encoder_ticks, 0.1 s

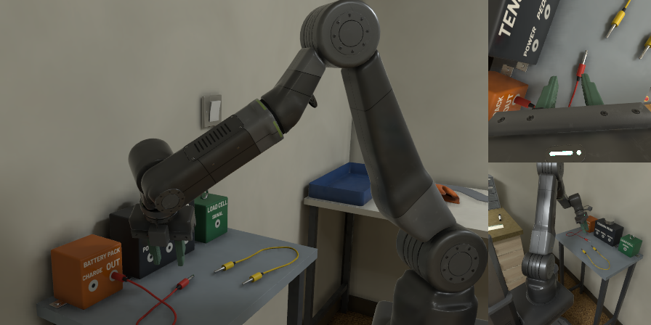R joints -33 37 86 -25 65 118, 547 138 71, 12 -39 -91, -96 -30 0, 36. Torso joints 420. Camera 101 874 451, 36 -91 -21, -93 -37 2
1678,2470,3031,1759,2791,3389,36,420

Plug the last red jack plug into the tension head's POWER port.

1688,2478,3020,1780,2827,3463,36,420
